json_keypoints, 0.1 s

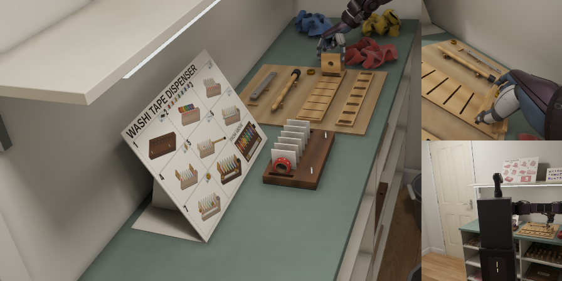R 441 -411 86, 8 24 -97, 95 -30 0, 37, tips 12 5 105, 12 71 105, 6 37 54, -8 34 49, -18 34 44. Base. Camera 530 1129 785, 18 -83 -53, -98 -12 -14
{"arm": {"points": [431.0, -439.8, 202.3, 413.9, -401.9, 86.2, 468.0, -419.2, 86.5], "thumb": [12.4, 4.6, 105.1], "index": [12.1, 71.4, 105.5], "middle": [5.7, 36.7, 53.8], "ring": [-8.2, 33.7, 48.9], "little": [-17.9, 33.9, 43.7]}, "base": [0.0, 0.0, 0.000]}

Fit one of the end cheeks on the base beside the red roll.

{"arm": {"points": [443.7, -397.7, 210.0, 434.1, -361.6, 94.0, 474.5, -374.0, 94.5], "thumb": [13.4, 26.9, 103.2], "index": [14.0, 49.4, 102.6], "middle": [5.7, 37.7, 52.9], "ring": [-8.2, 34.7, 48.0], "little": [-17.7, 34.0, 43.5]}}
